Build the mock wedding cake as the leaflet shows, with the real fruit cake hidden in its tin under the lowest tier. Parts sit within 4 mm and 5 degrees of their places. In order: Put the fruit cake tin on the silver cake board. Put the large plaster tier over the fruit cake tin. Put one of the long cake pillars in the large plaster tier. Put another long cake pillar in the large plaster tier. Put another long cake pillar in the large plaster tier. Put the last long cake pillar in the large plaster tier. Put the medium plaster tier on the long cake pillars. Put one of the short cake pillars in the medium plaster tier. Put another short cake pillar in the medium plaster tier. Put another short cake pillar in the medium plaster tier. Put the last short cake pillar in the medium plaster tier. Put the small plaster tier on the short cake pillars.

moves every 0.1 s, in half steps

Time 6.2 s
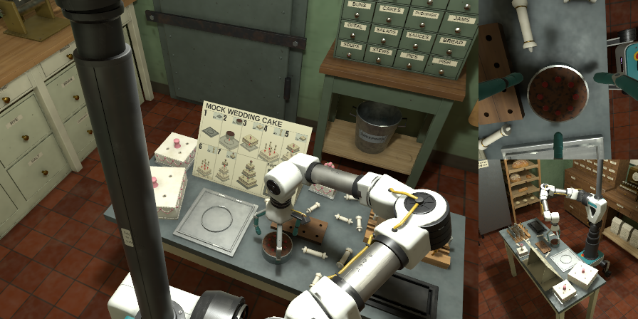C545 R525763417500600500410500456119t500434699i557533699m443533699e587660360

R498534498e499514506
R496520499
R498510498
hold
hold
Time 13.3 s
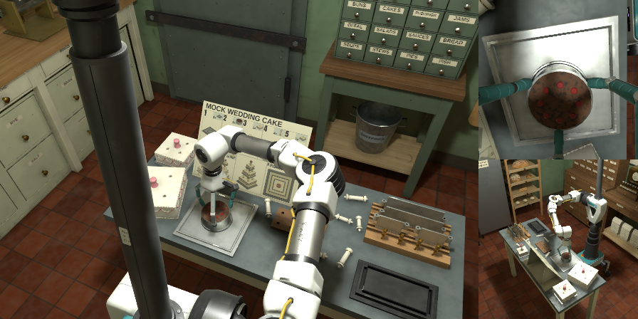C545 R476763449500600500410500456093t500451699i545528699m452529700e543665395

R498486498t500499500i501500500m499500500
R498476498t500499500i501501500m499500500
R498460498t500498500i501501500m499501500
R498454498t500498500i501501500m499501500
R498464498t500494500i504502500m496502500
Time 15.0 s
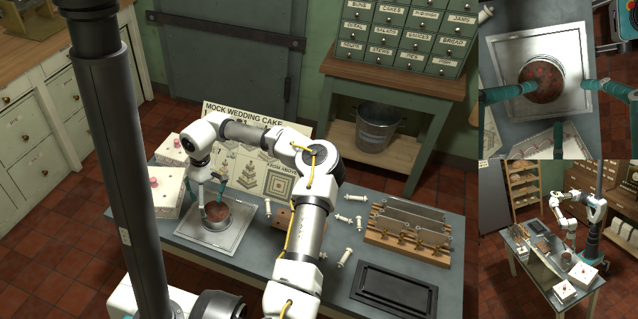C545 R467743441500600500410500456072t500460700i537521700m461522700e541653393

R412430414t500512500i490494500m511494500
R422440424t500512500i489494500m511494500
R439452440t500506500i490494500m511494500
R458468458t500504500i495497500m505497500
R478482477i497498500m505497500
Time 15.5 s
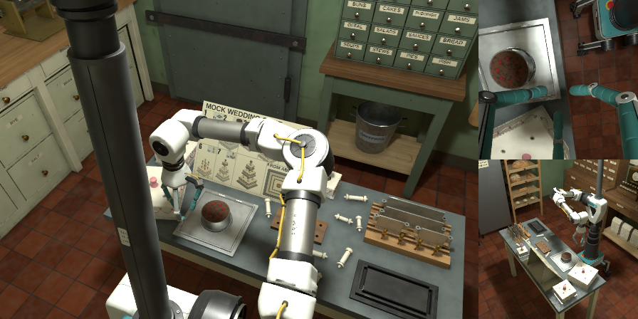C545 R452732427500600500410500456039t500475700i522513700m477513700e534645393

Rt500505499i495497499m504497499
Rt500501500i499499500m502499500
Rt500499500
hold
hold
B504506500
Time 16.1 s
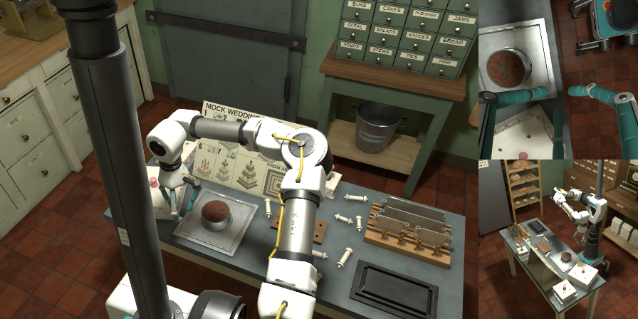C545 R451731426500600500410500456035t500476700i521512700m479512700e533644393

B511515500
B520527500
B527537501
B533545501
B537550501
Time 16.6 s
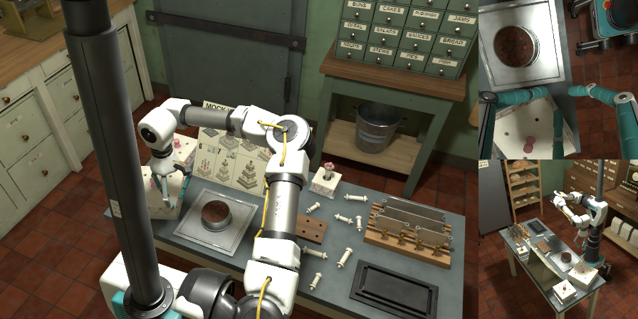C545 R442731441500600500410500456035t500476700i521512700m479512700e521645409

B539552501
B539551501
B537549501
B533544501
B528537501
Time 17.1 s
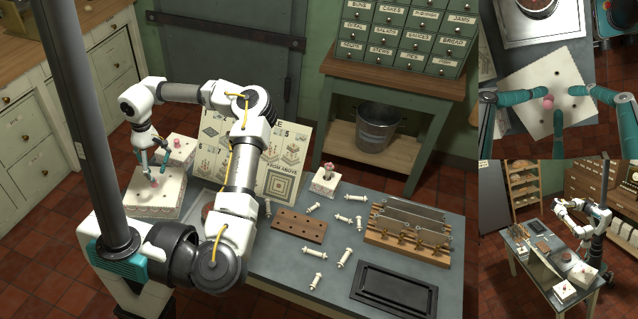C545 R424731469500600500410500455035t500476700i521512700m479512700e506645436

B521528501
R503496495 B514518500
hold
hold
hold
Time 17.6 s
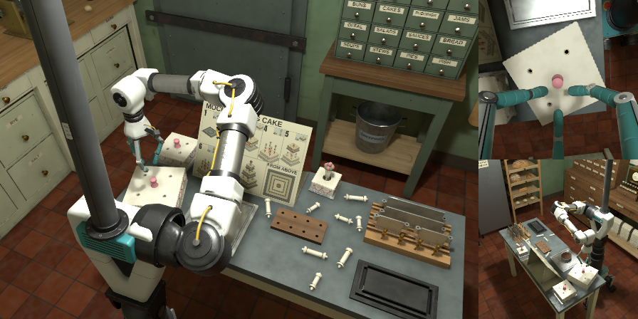C545 R418731478500600500411500455035t500476700i521512700m479512700e501644445

hold
hold
hold
hold
hold
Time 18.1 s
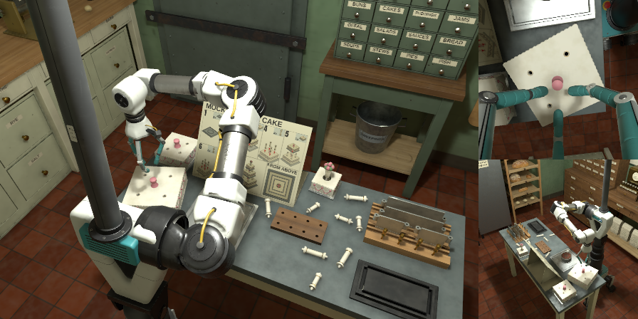C545 R419731477500600500411500455035t500476700i521512700m479512700e500644445

hold
R498500498
R498506498500492500500
R498516500500484500500
R498530500500470500500
R498542502500460500500
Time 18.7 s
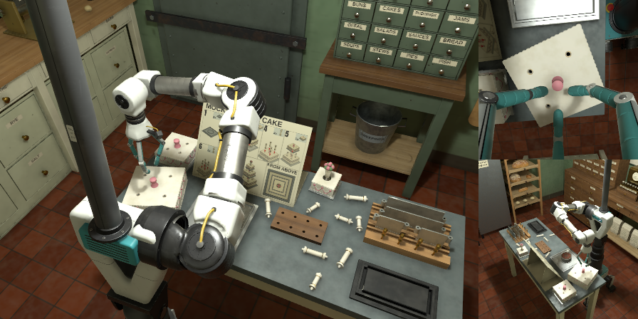C545 R419732478500600500413500451035t500476700i521512700m479512700e501646445

R496548503500454500500
R496548503500454500500
R496540501502460500500
R498530500502468500500
R498518498
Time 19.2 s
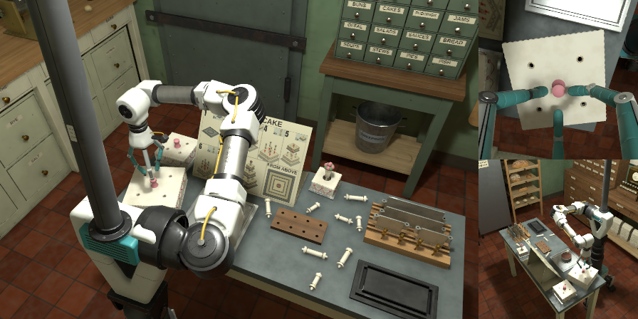C545 R419742478500600500433500426035t500476700i521512700m479512700e501653448

R498508500500490500500
R498502498
hold
hold
R499516496
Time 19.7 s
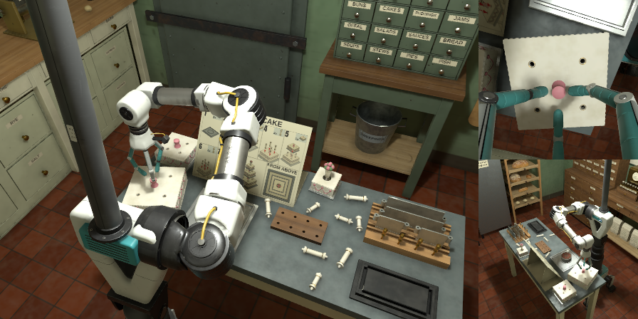C545 R419744478500600500436500423035t500476700i521512700m479512700e501654448

R499534496500502498500
R499548496
R498548498
R498532498
hold
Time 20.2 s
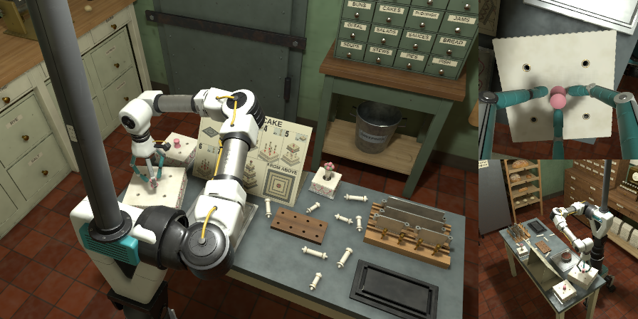C545 R419752478501600500436500423035t500476700i521512700m479512700e500658449

hold
R498500498
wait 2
Rt500505500i495498500m505497500
hold
Rt500505500i495498500m505497500
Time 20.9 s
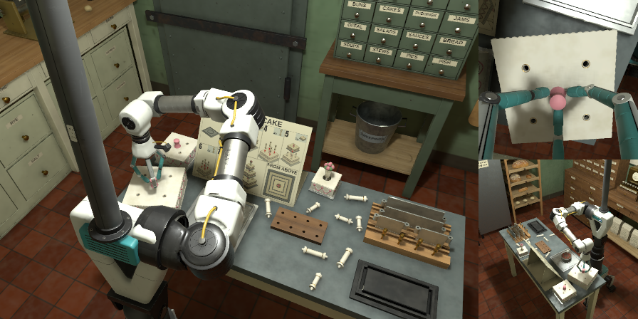C545 R419752478500600500436500423027t500480700i517510700m483510700e500658449

Rt500505500i496497500m505497500
Rt500505500i496497500m505497500
Rt500505500i496497500m501500500
Rt500503499i497498499m504498498
Rt500507497i492495496m510494496
Rt500508497i490494496m512492496
Rm512493496
hold
Rm511494496
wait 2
R498480498
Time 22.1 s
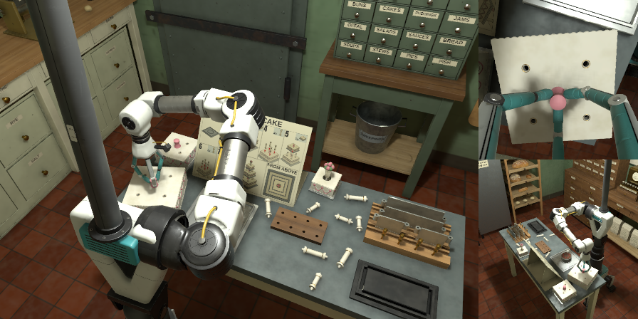C545 R419752478501600500436500424019t500484699i513508699m486508700e500658449

R501462496
R513438492500502500500
R530424483500506500500t500509497i488493495m513492495
R554414471500510500500t500510497i486493495m514491495
R574416459500512500500t500511496i485493494m514490494
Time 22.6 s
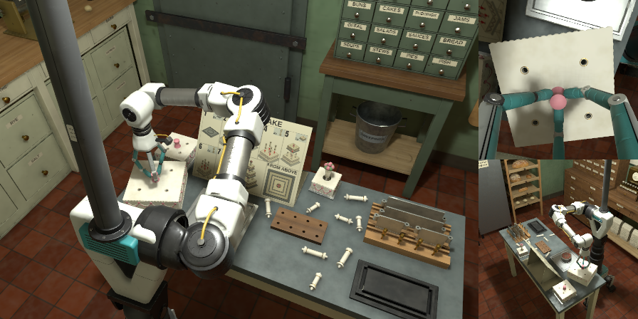C545 R423742476500600500434500425019t500484699i514507700m487509700e505652446

R591424450500516500500
R599434447500516500500
R605444446500518500500t500510497
R606450444500518500500e601472426
R608462444498520498500e601478422
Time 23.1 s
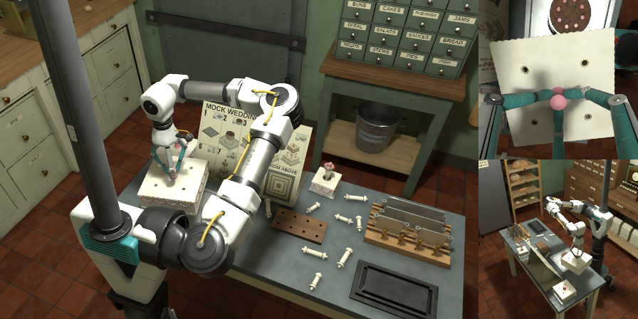C545 R443729466500600501425500433018t500485699i513508699m486508700e526644434

R610472441498520498500
R612488441498520498500
R610502441498518498500
R603528446500518498500
R587552453500516498500
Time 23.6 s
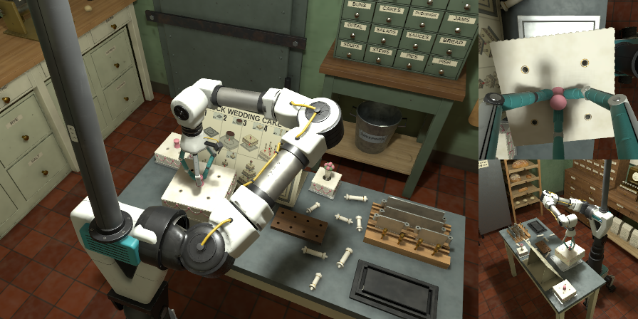C545 R466728454500600500417500444018t500485699i513508699m486508700e546644416

R561574466
R535582480498506500500
R515574491e516536497
R504558497500502500500
R498534498
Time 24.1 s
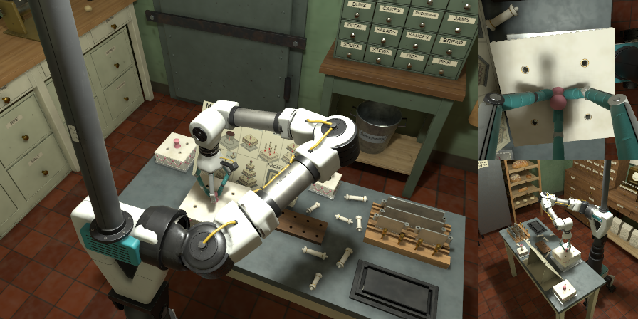C545 R475743450500600500414499448018t500485699i513508699m486508700e553652412

R495514497
hold
hold
hold
hold
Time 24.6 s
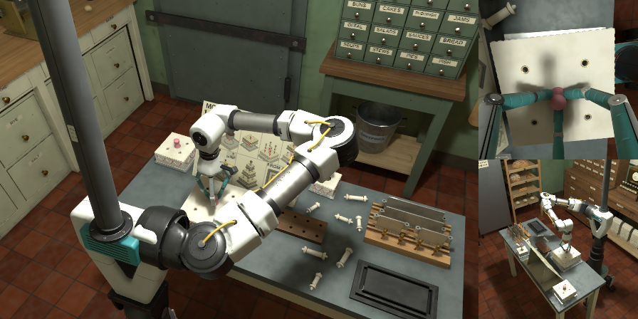C545 R475745450500600500414500449018t500485699i513508699m486508700e553653413

R498500498500504498500
R498504498497508496500
R496508499497508496500
R496508499
R498510498500502498500
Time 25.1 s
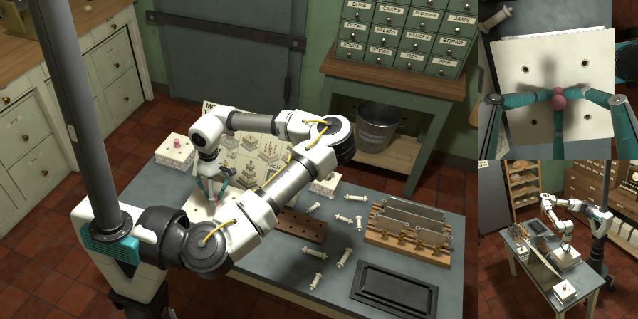C545 R475747449502600499412501452018t500485699i513508699m486508700e552653414

R498510498
R498510498
R496510499
hold
hold
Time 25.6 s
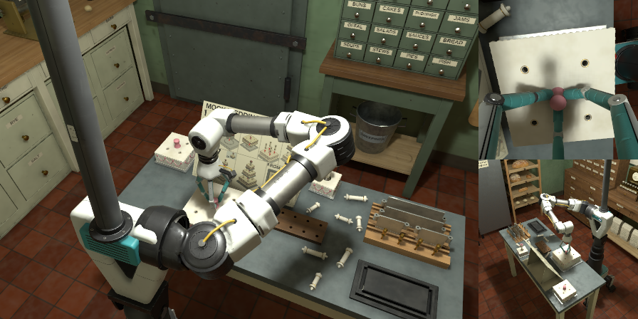C545 R475750449502600499412501452017t500485699i512508699m487507699e551654415

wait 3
R498498500t500505499i494496498m507496498
R498496500t500499500i501500500m500500501
Ri501501500m499501500
R498494498t500498500i501501500m498501500
R498492498t500498500i501501500m498501499
R498488498t500497500i502501500m498501500
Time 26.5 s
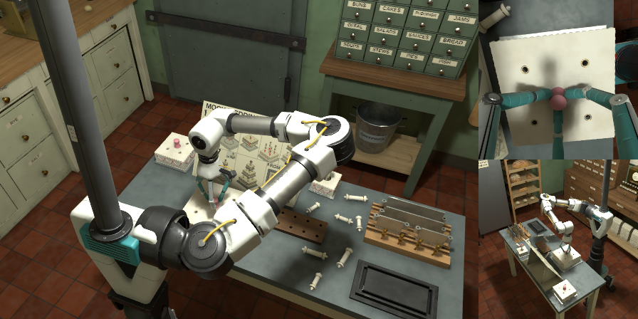C545 R475749449502600499412501452023t500482699i515509699m484509699e551654415

R498480498t500492500i508504500m492505500
R498472498t500489500i511505500m490506500
R498466498
R500462498
R509452492498498498500i501501500
